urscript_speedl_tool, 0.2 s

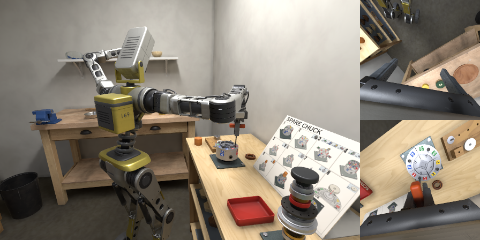R 276 335 884, 0 100 1, 16 -1 99, 15. L -319 98 1386, 0 100 0, -78 0 62, 110. Base. Camera 509, -1 28 96, 100 3 0

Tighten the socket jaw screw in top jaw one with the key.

speedl(in_tool([0.000, 0.002, -0.012, 0.02, 0.04, -2.11]), a=5) # right
rq_move(255) # right
speedl(in_tool([0.000, 0.000, 0.000, 0.00, 0.00, 0.00]), a=5) # left
rq_move(0) # left
set_base([0.000, 0.000, 0.00])
